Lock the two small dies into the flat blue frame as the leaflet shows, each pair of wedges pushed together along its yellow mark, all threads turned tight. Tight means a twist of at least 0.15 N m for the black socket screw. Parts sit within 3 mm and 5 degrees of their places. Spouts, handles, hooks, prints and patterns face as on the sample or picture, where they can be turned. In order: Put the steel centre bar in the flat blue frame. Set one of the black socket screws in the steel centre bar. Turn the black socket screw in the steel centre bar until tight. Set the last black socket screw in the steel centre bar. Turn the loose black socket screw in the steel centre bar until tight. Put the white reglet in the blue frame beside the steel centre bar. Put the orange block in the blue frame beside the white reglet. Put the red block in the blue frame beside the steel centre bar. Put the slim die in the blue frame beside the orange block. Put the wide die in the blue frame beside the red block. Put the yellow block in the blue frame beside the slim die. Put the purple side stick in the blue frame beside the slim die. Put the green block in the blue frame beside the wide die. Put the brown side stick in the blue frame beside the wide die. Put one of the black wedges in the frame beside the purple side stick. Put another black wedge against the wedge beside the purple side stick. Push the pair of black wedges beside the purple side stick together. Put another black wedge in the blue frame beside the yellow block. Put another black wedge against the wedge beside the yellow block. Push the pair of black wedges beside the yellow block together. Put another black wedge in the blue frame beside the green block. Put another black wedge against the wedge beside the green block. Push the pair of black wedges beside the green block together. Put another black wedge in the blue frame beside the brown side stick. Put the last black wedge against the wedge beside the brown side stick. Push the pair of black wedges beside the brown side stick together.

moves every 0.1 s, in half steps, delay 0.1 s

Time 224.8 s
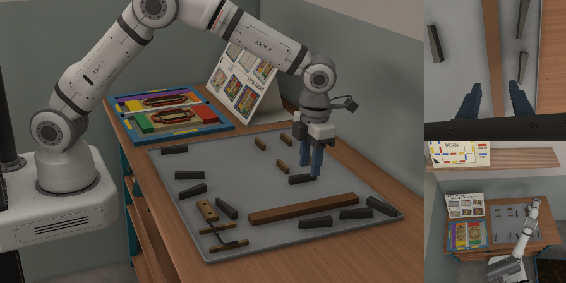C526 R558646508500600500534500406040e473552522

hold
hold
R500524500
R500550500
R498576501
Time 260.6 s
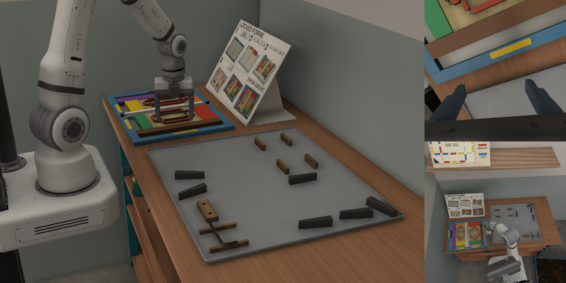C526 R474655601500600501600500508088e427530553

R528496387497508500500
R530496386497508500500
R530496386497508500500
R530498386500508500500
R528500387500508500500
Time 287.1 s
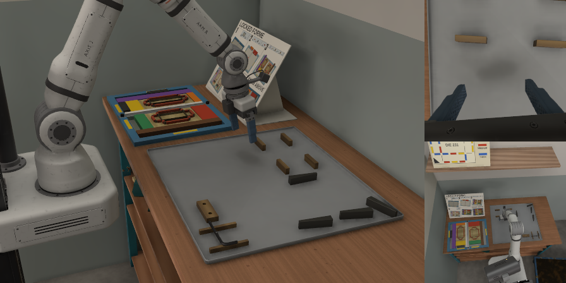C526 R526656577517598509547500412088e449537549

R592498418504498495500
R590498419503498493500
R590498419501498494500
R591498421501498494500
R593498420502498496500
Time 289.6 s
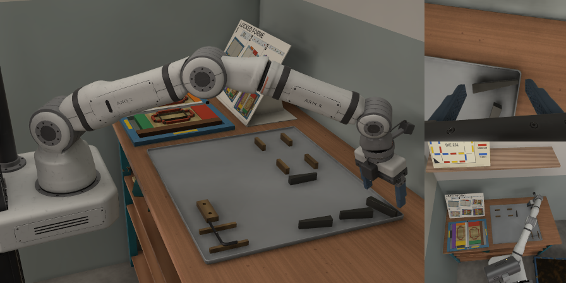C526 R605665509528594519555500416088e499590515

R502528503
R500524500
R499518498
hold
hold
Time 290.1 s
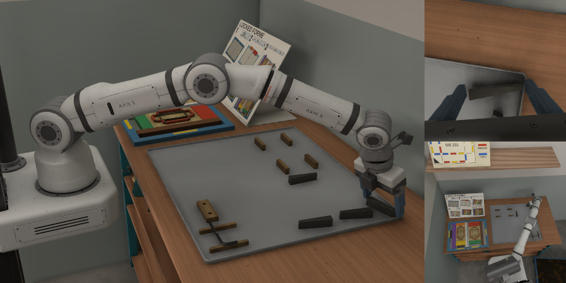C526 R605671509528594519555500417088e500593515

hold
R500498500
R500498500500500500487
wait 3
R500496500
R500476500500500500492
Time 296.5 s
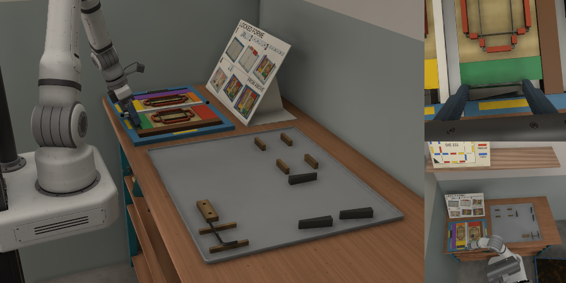C526 R436669640532594512536500407079e412538580

R507504503
R506500501
hold
hold
hold
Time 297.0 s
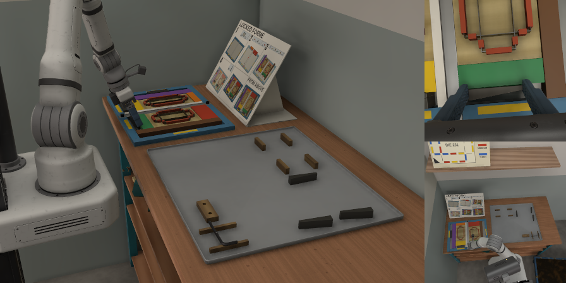C526 R437670640532594512537500407079e413539581

R501500502500502500510
R501500502500502500509
R501500502500500500500
hold
hold
R499498498
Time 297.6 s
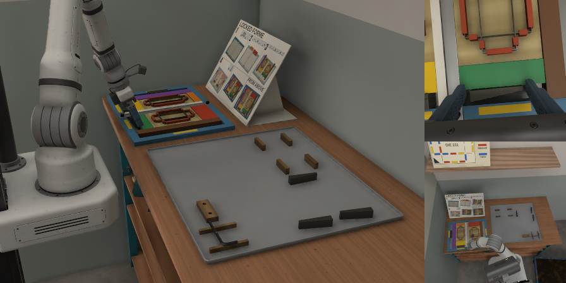C526 R437670641532594512536500407088e413539581

R498492497
R499470498500498500500
R504448495500494503500
R527440476498486504500
R553448450497478507500
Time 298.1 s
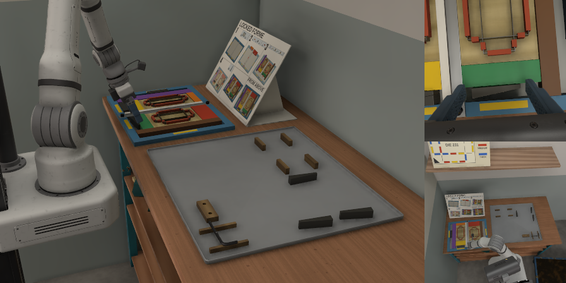C526 R438663640530594513539500408088e413535573

R575468430496478505500
R582486422498480504500
R585496420498482504500
R587498419496480505500
R588498416496480505500
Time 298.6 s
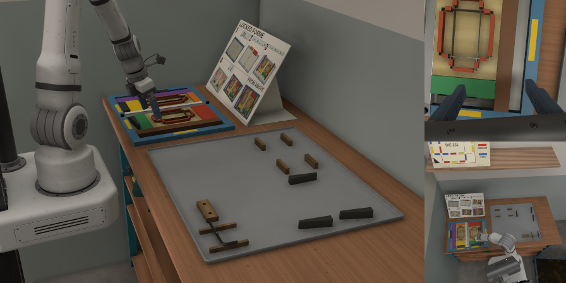C526 R454658624524596516553501415088e418530559

R587498419495480503500
R587496419495480503500
R587496419495480503500
R587498419495480503500
R587500419495478503500
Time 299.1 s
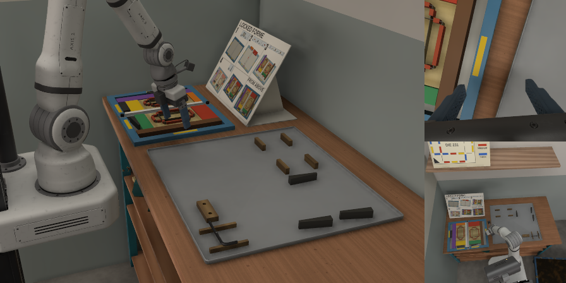C526 R479657601517597517568501427088e426529549

R587498419495478503500
R590498419495480503500
R589498418494480502500
R590500419494480502500
R589498418494478502500
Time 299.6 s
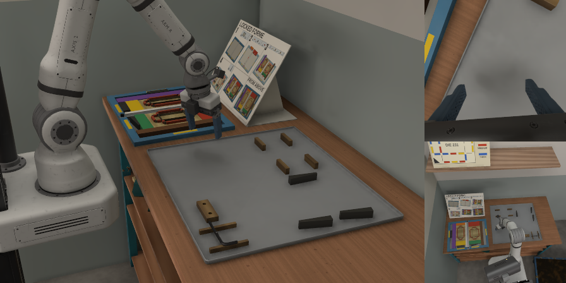C526 R501656581511598516580500440088e437532545

R589498418495478503500
R589498418495480503500
R590500419494480502500
R590500419494480502500
R589498418494480502500
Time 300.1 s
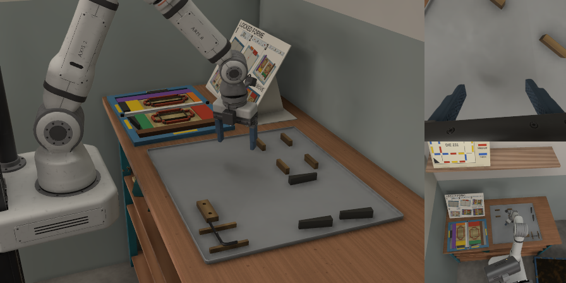C526 R523656560506599514590501456088e452537540

R589498418494480502500
R589498418493480500500
R589498418493480500500
R589498418496480501500
R589498418496480501500
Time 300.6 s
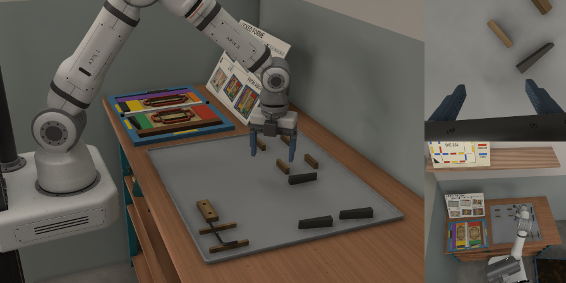C526 R545655539502600509596500472088e468547532

R589498418494480499500
R589498418493480500500
R589498418493480500500
R589500418494480499500
R589500418494482499500
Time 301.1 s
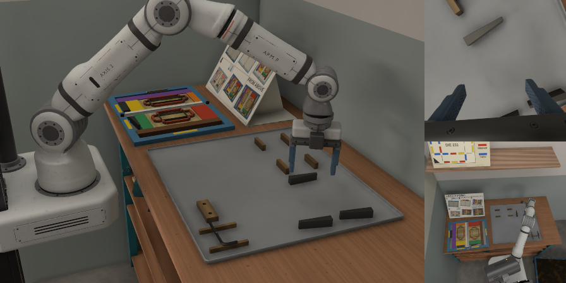C526 R565655520500600505599501488088e481559525

R587504419494482499500
R582510425494482499500
R561522444496482498500
R537528466496484498500
R517522486496490498500
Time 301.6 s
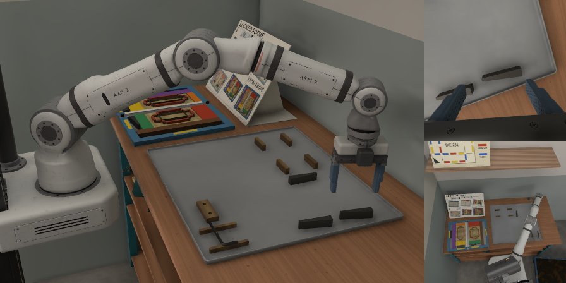C526 R586658501499600501600501505088e497584516

hold
hold
hold
hold
R500516500
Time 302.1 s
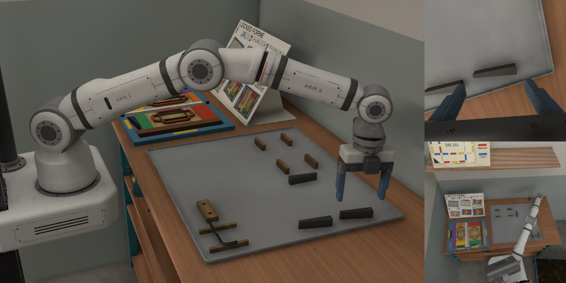C526 R587660499500600500600500508088e497585516

R500532500
R499542498
R499536498
R499530498
R500524500
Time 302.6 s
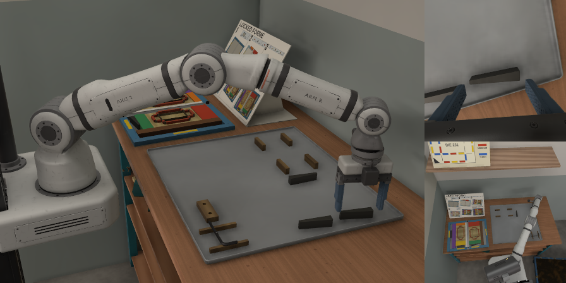C526 R587668499500600500600500508088e498588516

R500516500500498500500
hold
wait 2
R500498500500500500486
hold
hold
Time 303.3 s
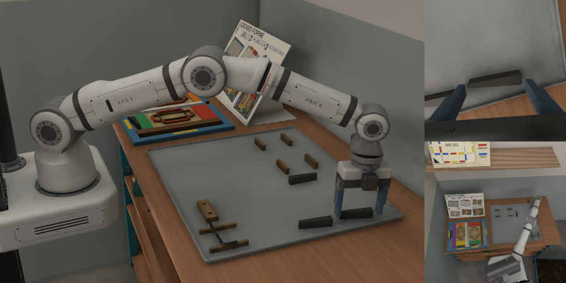C526 R587670499500600500600500509087e499589516

hold
hold
hold
R500486500500502500493
R500462500500504500500
R491436509500510500500
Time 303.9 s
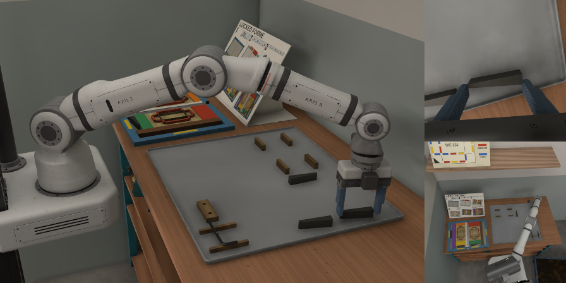C526 R587668499500600500600500508079e498588516

R476420522500518500500
R453428541500520500504
R431454559500520500500
R416482572500518500500
R411494575500518500500
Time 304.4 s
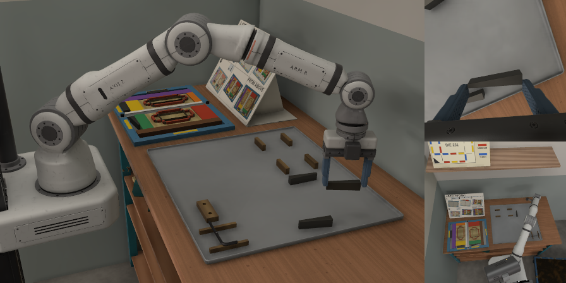C526 R577654508500600500600500493079e490572520

R411498575500518500500
R411498575501520502500
R409498576501520502500
R411498575501518502500
R411498575500518500500
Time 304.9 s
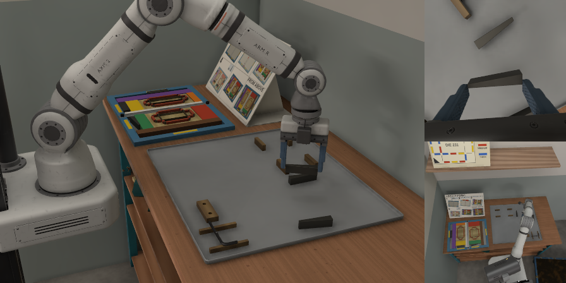C526 R552654529500600500597500476079e471550531

R412498577500518500500
R412498577500518500500
R411498575501518502500
R413498574501520502500
R411498575501520502500
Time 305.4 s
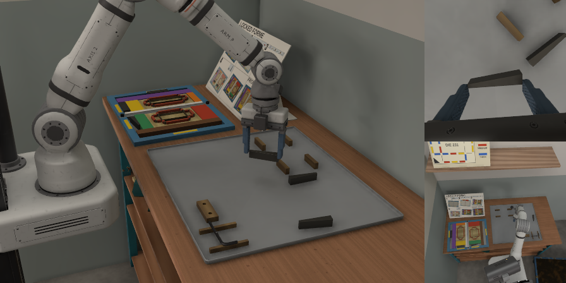C526 R530654548500600500592500460079e457540539

R411498575500518500500
R411498575500518500500
R413498574501518502500
R414498576501520502500
R412498577501520502500
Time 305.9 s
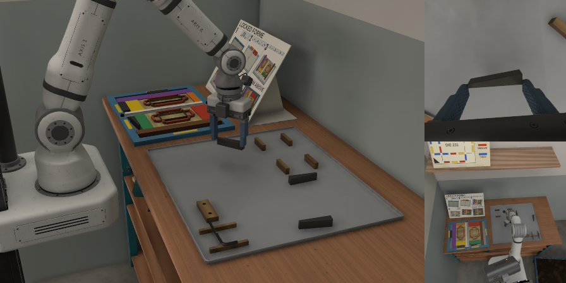C526 R510654566500600500585500447079e445534544

R412498577500518500500
R411500575500518500500
R413500574500518500500
R413500574501518502500
R414498576501518502500
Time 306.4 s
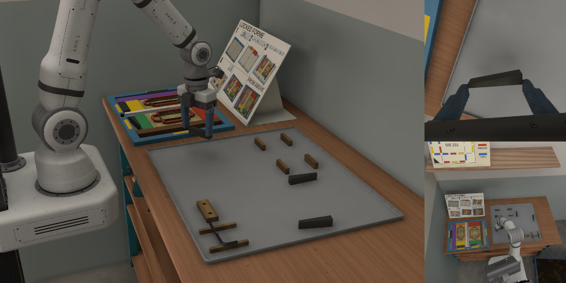C526 R488655585501600499575499434079e433531549

R412498577501520502500
R412498577500520500500
R413498578500518500500
R413498578501518502500
R413498578501518502500
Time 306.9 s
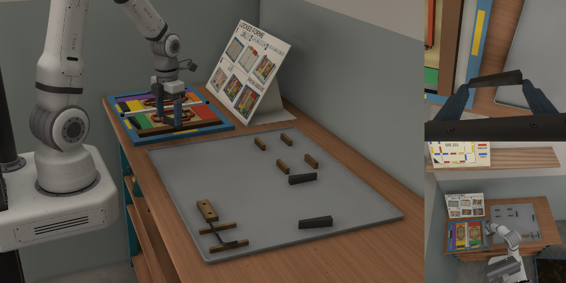C526 R464654606500600499561499421079e424530554

R412498577501518502500
R412500577500518500500
R413502578500518500500
R415508577501518502500
R420520574501518502500
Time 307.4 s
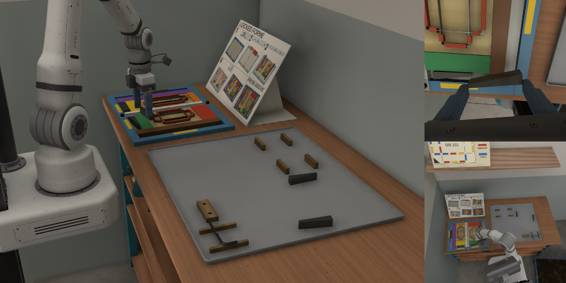C526 R442655625500600499548499412079e419532563

R437532557501518502500
R462540537500516500500
R484534516500512500500
R496518505
hold
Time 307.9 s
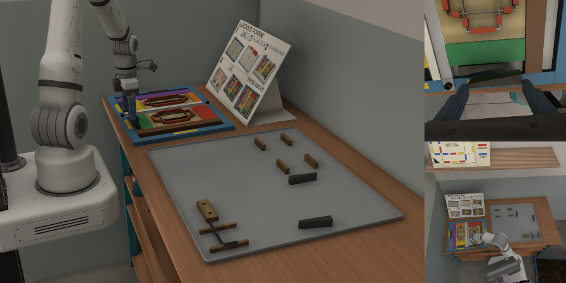C526 R433663633500600499538499407079e417535573

hold
hold
R504506502502502499500
R504512502
R504518502
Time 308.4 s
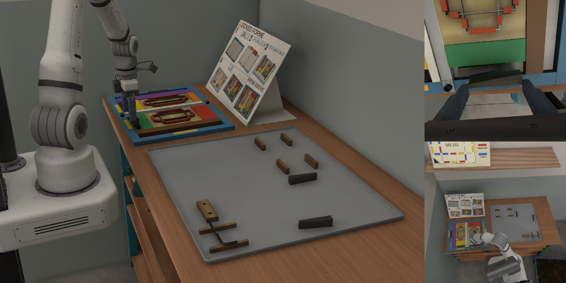C526 R433664633500600500537500407079e418535573

R501518502
R500518500
R499516498
R499516498
R500514500
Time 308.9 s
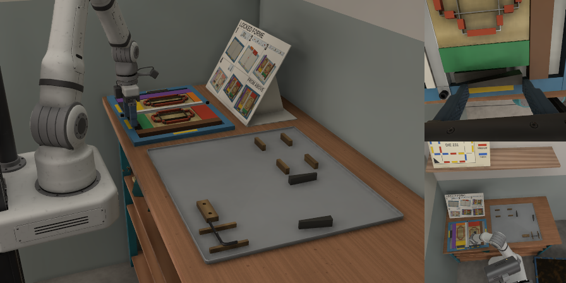C526 R433668633500600500537500407079e419537577

R498510501
R497504500
hold
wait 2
R499500498500500500528
hold
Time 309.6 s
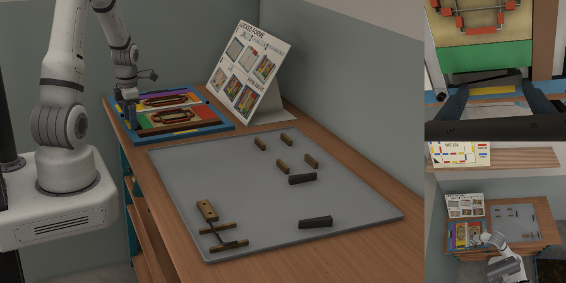C526 R433670633500600500537500407079e419538578

hold
hold
hold
hold
hold
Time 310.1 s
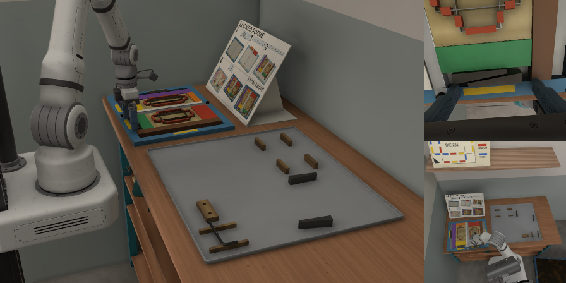C526 R433670633500600500537500407107e419538578

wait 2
R497500500
R495500503
R492500513
R494500516
R502500513
R511498509
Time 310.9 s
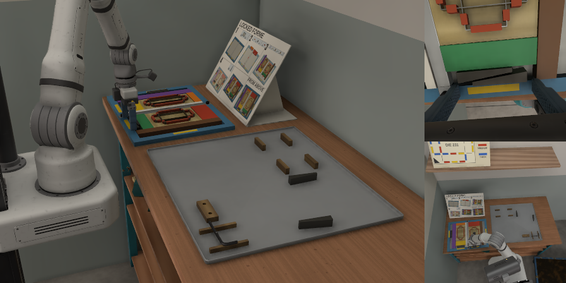C526 R432670635500600500537500407107e418539580

R521498509
R520500508
hold
hold
hold
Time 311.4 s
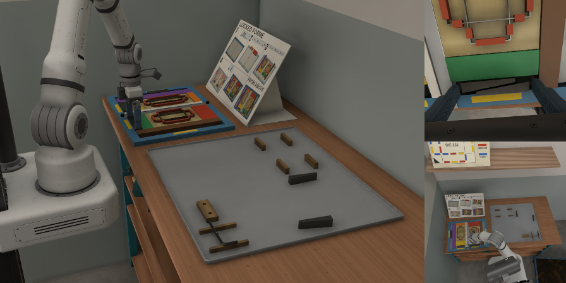C526 R435670637500600500537500407107e420539581

R500500500500500500469
hold
hold
hold
hold
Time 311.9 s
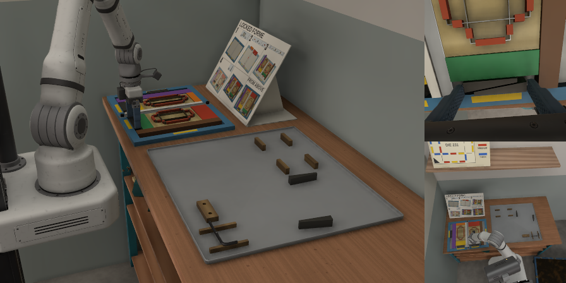C526 R435670637500600500537500407085e420539581

hold
hold
hold
R500500500500500500495
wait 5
R500500500500500500510
R500500500500500500508
hold
hold
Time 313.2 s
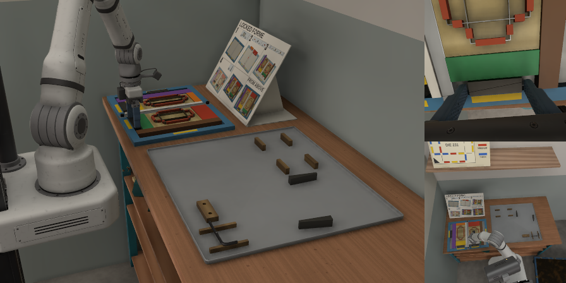C526 R435670637500600500537500407088e420539581

R500498500
R500496500
R500480500500498500500
R500458500500494500500
R515442490501486502500
R538444471501474502500
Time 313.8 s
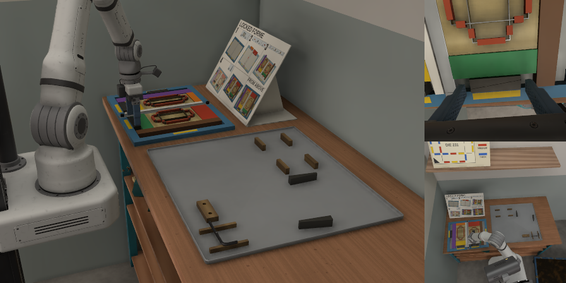C526 R435665637500600500539500408088e419536575

R567460450498470501500
R585478437500470500500
R595490430500472500500
R598496428500472500500
R598498428499472498500
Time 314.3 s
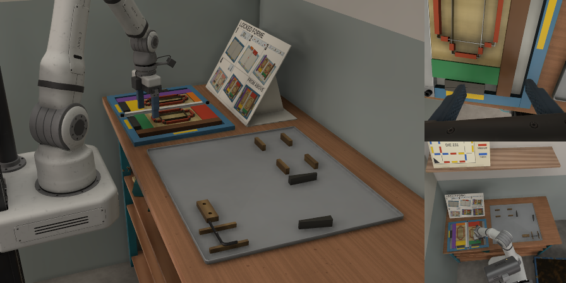C526 R454657623499600501561501421088e425533564

R598498428499472498500
R598498428499470498500
R598498428499470498500
R600498430499470498500
R600498430500472500500
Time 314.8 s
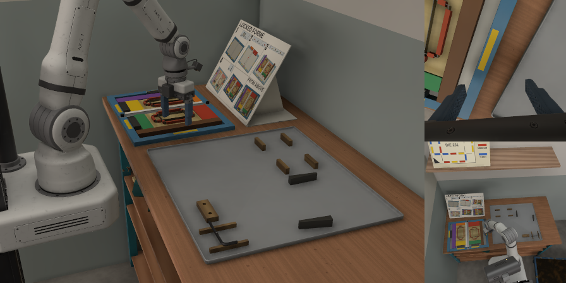C526 R478657605500600500579501438088e433533557

R600498430500472500500
R598498428499470498500
R598498428499470498500
R600498427499470498500
R601498428500472500500
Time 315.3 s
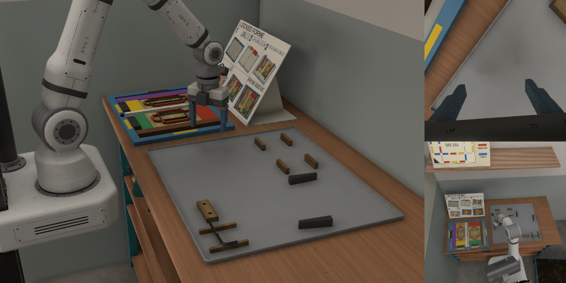C526 R503656587499600500592501460088e444536553

R600498430499472498500
R600498430499470498500
R600498430499470498500
R600498430500470500500
R598498428500472500500
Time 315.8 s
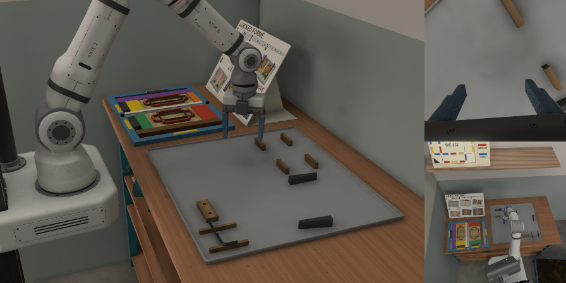C526 R528655569499600500599501485088e458542547

R598498428500472500500
R598500428499474498500
R596502432500474497500
R595506433500474497500
R577516443500474500500
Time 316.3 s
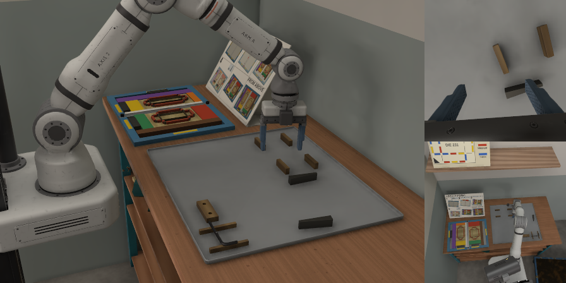C526 R552655551500600500600500509088e474552540

R553528460500474500500
R528528480499480498500
hold
R502504499
hold
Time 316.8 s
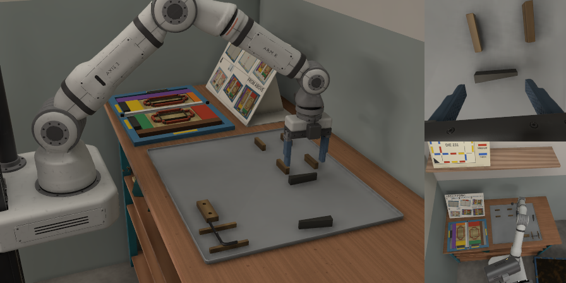C526 R562660544500600500597500524088e480558538

R500500500500500500500
R500502500
R500516500
R498530501
R500538503
R500536503
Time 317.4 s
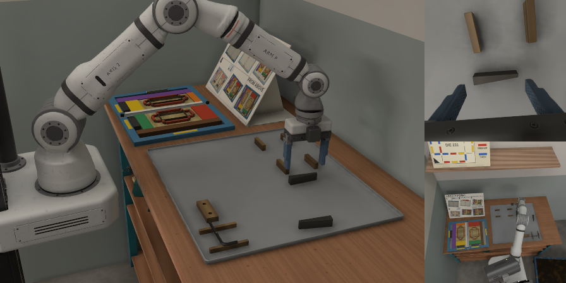C526 R562663544500600500597500524088e481559538

R500532500
R500526500
hold
R500504500
hold
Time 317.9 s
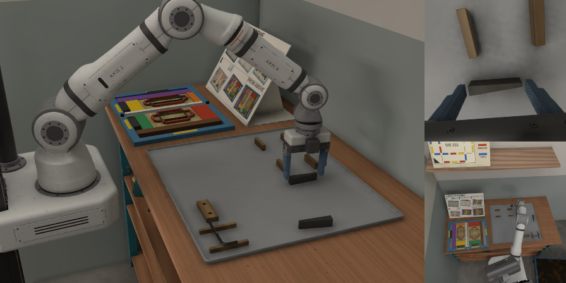C526 R562670544500600500597500524088e484562539

hold
hold
R500500500500502500487
hold
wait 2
R500486500
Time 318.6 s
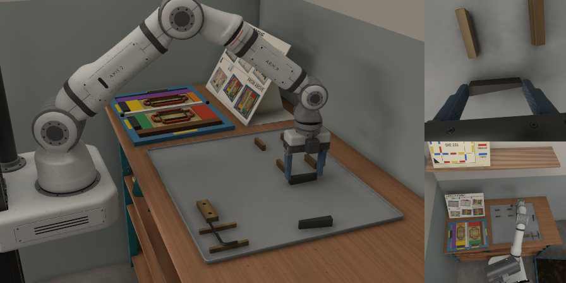C526 R562670544500600500597500523080e484562539

R500464500500498500493
R492438506
R478420518500496500500
R456428538
R434454559500496500504
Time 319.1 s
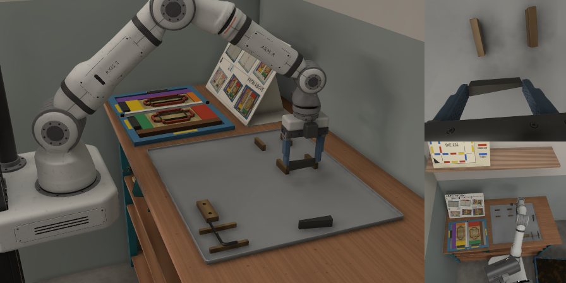C526 R558656548500600500597500526079e476554540

R420482571
R417494576501496502500
R415498577
R414500576500496500500
R414498576
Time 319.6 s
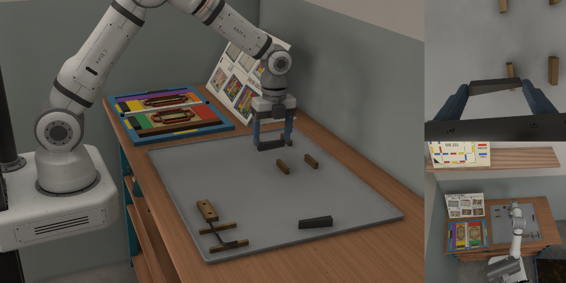C526 R540654565500600500596500528079e465546546

R414498576500496500500
R415498574
R415498574501496502500
R415498574
R415498577501496502500
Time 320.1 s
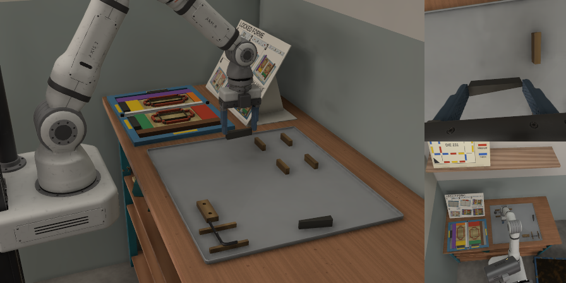C526 R516654586500600500595500531079e450538554

R415498577
R415498574500496500500
R415498574
R415498574500496500500
R417500576
